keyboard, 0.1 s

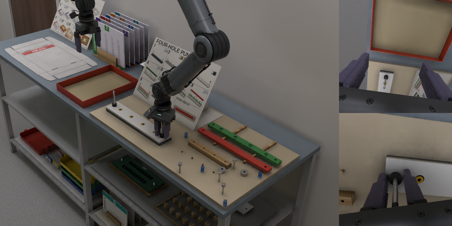R -8 1088 1585, 0 100 0, -86 0 50, 31. L -357 880 1984, 0 100 0, 74 0 67, 94. Base. Camera 1145, 1 53 85, 100 -2 0

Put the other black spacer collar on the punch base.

-
